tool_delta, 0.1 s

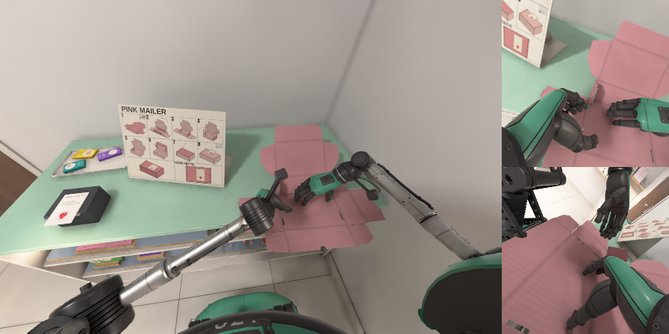R 246 555 343, -3 100 4, -99 -2 -14, 93, tips 15 -12 123, 21 85 128, 4 107 126, -13 107 122, -28 104 102. L 108 487 290, 71 68 17, 51 -35 -78, 56, tips 15 -12 125, 21 -83 125, 4 -84 125, -12 -85 122, -28 -87 109. Base. Head -8 42. Camera 573, 1 73 68, 100 -1 0

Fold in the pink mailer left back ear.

R499529509502500499503t500500500i500510499m500500500r500500500l500500500 L471510488505489514503t500503500i500500500m500500500r500500500l500500500 B500500500
